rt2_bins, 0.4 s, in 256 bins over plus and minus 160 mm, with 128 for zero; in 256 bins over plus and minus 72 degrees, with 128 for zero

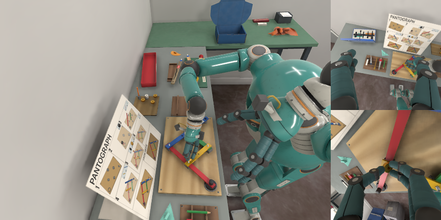R 441 150 65, 15 34 -93, -50 -78 -37, 9, tips 0 -11 144, 12 15 147, -12 16 146. L 378 376 435, 68 -2 -73, 3 -100 6, 126, tips 0 75 145, 12 -74 147, -12 -74 147. Base. Camera 505 652 809, 3 -73 -68, -100 2 -6

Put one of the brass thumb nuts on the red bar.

0 127 129 127 128 128 121 255 128 128 128 128 128 128 128 128 128 128 128 128 128 128 128 0 128 128 128 128 128 128 128 128 128 128 128 128
